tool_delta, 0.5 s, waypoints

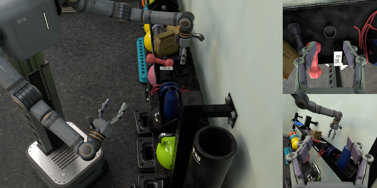R -107 890 802, 46 -29 84, 78 -31 -54, 80. L 220 967 1212, 1 100 0, -2 0 -100, 64. Camera 1930, 0 72 70, 100 0 0

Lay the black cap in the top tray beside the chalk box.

R500500500500500500500 L500500486500499500500
